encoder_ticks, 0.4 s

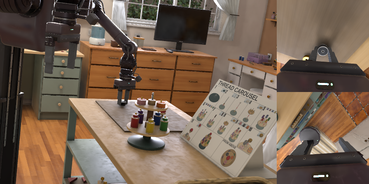R joints 6 127 -1 127 -69 32 131, 366 -354 339, -1 0 -100, 0 -100 0, 110. L joints 88 108 -125 101 -52 -7 -127, 232 561 28, -1 0 -100, -47 -88 0, 33. Torso joints 817. Base. Camera 914 -1335 542, -30 93 -22, 94 33 13
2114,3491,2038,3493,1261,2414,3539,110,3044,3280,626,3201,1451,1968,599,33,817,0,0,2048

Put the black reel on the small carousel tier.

2114,3490,2038,3492,1261,2414,3538,110,3052,3280,705,3299,1354,1932,673,24,817,0,0,2048
